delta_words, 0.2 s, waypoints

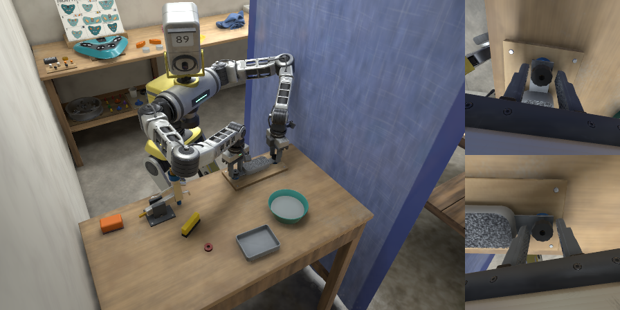R 18 932 1013, 0 100 0, -71 0 -70, 41. L 195 932 1115, 0 100 1, 42 1 -91, 41. Base. Camera 1801, 0 64 77, 100 -1 0

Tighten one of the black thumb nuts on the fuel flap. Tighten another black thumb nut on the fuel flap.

R right 0 ccw 27 L away 1 ccw 27 B500500500
